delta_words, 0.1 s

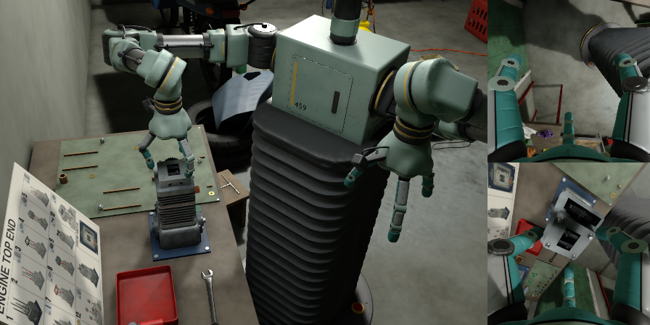R -147 715 873, 0 100 0, 98 0 22, 91, tips 0 -53 146, 46 27 147, -46 28 147. L 283 585 614, 0 100 0, -78 0 63, 142, tips 0 82 147, 71 -41 147, -71 -41 147. Base. Camera 971, 2 63 77, 100 -3 0

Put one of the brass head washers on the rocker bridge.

R left 3 up 3 close 4t500504500i496498500m504497500 L right 0 tipaway 0 B500500500
